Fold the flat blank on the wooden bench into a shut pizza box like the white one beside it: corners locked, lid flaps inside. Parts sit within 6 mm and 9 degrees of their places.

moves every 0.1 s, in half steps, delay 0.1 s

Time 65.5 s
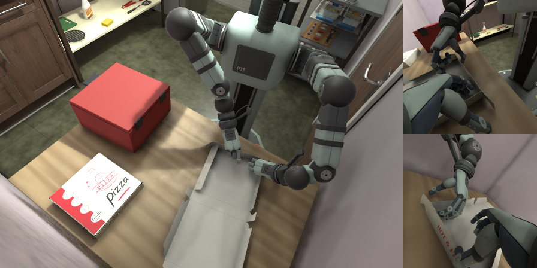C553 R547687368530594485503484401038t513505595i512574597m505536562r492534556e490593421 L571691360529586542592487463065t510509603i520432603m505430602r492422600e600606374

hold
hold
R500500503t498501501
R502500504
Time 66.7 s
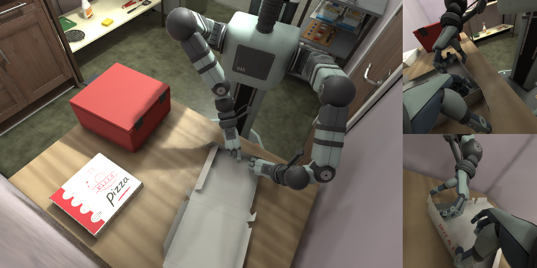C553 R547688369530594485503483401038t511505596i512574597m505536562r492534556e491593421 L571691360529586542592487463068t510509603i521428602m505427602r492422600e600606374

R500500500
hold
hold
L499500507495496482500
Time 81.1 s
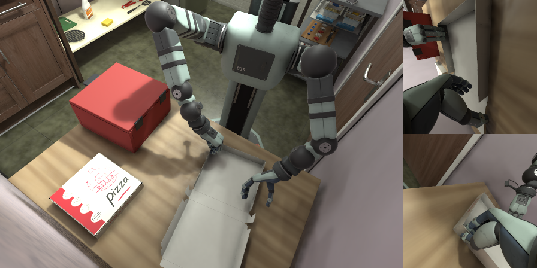C553 R525691379500600500594500465000t513533603i518541605m503542604r490541602e475594429 L558684325485570430586474456062t513498605i518423605m504424605r490421602e584592387

Rt501511496i499492497m501498499r500498499 L499506501
Rt501500500i500499500m500499500r500499500 L497518500500502500500
Rt500499500i500501500m500501500r500501500 L496526499500504500500
R501498501i500502500 L494528497
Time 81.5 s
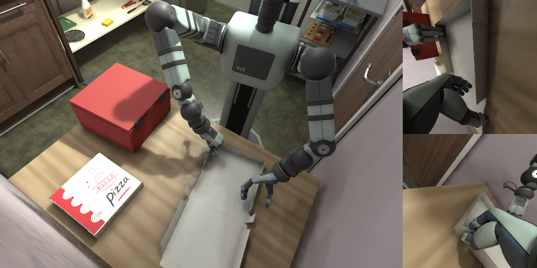C553 R525691379500600500594500465000t513531604i518541605m503542604r489541602e475594429 L557686325485570431585474455062t513498605i518423605m504424605r490423602e584594386

Rt500500499i500502500m500502500r500502500 L494526497499502501500
R501496501i500505501r500502500 L497518500
Rt500497499i500508499m499506500r500506500 L500512503
Rt500492500i500517499m500511501r500510500 L502510504
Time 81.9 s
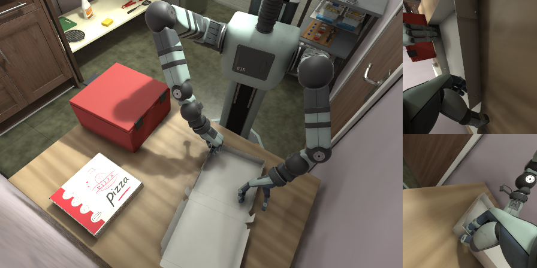C553 R525691379500600500594500465001t513529603i517542605m503544604r490544602e475594430 L556691324483570430585474454061t513498605i517424605m504424605r490423602e584598383

R494480489496500502500t499490501i500515500m500511501r500508500 L501510501
R482452464489500506500t500494501i500509500m501508501r500509500 L503510500500500497500
R472442437483502509500t500499501
R464456419480502509500 L503508500i503498500
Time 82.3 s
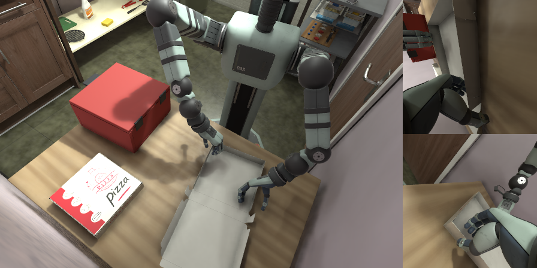C553 R522685374497600494593501464023t513520604i517557605m503556605r490555602e475591431 L556692324483570430585475453061t513498605i515425605m504424605r490423602e584599383

R459474409480500509500t500502500 Li503497501
R457486403479500510500
R457496406479502510500 Li504496500
R457502406479502510500 Li504496500
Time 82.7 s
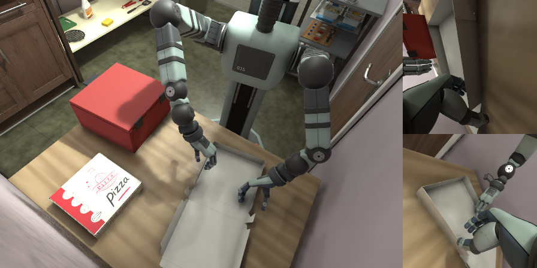C553 R514680353490597480593502464022t513522604i517557605m503556605r490557602e478592428 L556691324482570430585475453061t513498605i515425606m504424605r490423602e584599383

R457508406479500510500
R457512406480500509500 Li505496500
R459524406480500509500
R461536410479502510500 Li506496500
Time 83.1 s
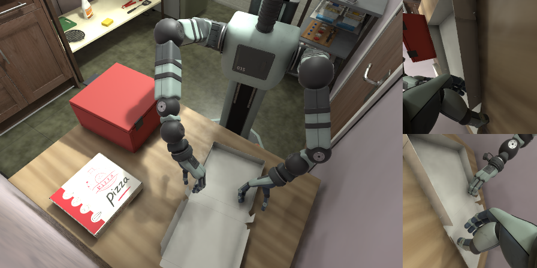C553 R505681335485593468593503463022t513522604i517557605m503556605r490557602e481602420 L556691324482570430585475453061t513498605i516425606m504424605r490423602e584599383

R470540433483502509500
R485536469 Li506495499
R497524494
R500512503 Li506495499
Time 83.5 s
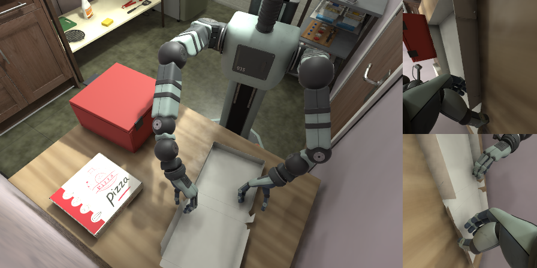C553 R499690321480589458593504462022t513522604i517557605m503556605r490557602e485615413 L556691324482569430585475453061t513498605i517425605m504424605r490423602e584599383

Li506495500
hold
hold
R503500500t500503500i500498500m500497500r500497500 Li506495500
R504502498t500504500i500497500m500496500r500496500 L503512503
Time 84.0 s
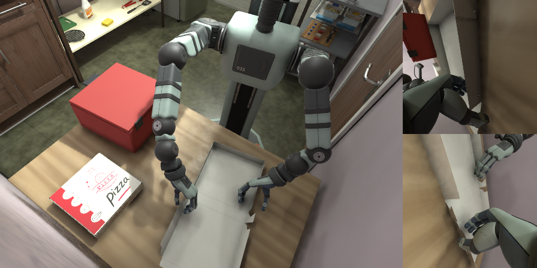C553 R499691321479588458592503462021t513522604i517557605m503556605r490557602e484616413 L556691324482569430585475454061t513498605i517424605m504424605r490423602e584599383

R504504498t500504500m500496500r500496500 L503514503
R504504498t500504500i500497500m500496500r500496500
R504502498t500504500i500497500m500496500r500496500 Li506494500
R504500498t500504500i500497500m500495500r500496500
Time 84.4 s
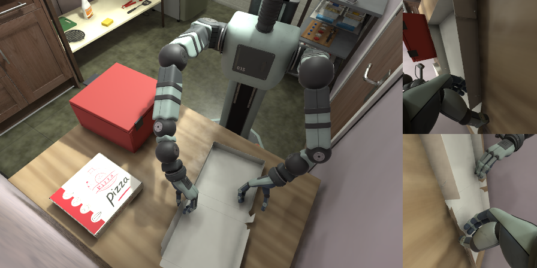C553 R500691321479588458592503462012t513527604i517553605m504551605r490552602e485617412 L556691324482569430585475454061t513498605i517425605m504424605r490423602e584599383

Rt500504500i500497500m500495500r500495500
R504500498t500504500i500497500m500495500r500495500
R504500498t500504500i500497500m500495500r500495500 Li506493499
R506498500499500501500t499500500i500497500m500496500r500495500
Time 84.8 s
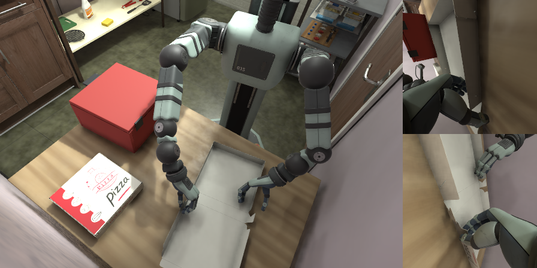C553 R501691320480588458592503462004t513531605i517549605m503545605r489546602e485617412 L556691324482569430585475454061t513498605i517425606m504424605r490423602e584599383

R503490503496500502500i500496501r500497500 Li507493499
R503482506493500502500t500499500
R502474510489500503500i500495500e483476512 Li507492499
R506470514485498505500t500505499i500498499r500497500e482468519
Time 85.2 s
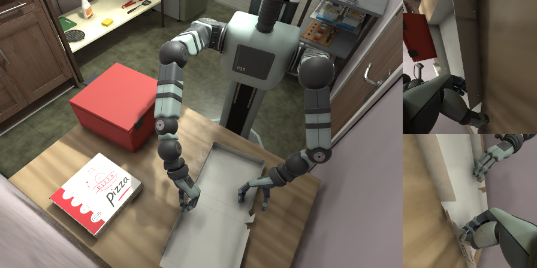C553 R501690320479587456592503462001t512530605i517546606m503542605r489542602e485615413 L556691324482569430585475454061t513498605i518424605m504424605r490423602e584599383

R509466522476498508500t501512497i500495498m500497499r500498500
R514464532471500511500t501516495i500493497m500496498r500501500
R517462543466500512500t501513495i500493497m500496498r500502500
R520468552465500514500t501512495
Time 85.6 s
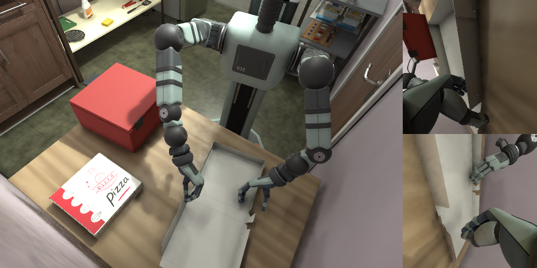C553 R503681326474575439592501462000t513537604i518543605m503541605r489541602e481605418 L556691324482569430585475454061t513498605i518424605m504424605r490423602e584599383

R523478555466500512500
R524488556466498512500
R521498553465498514500t501507497i499495498m501498499 Li507492499
R518506548465500514500t501500500i499498499m501500500
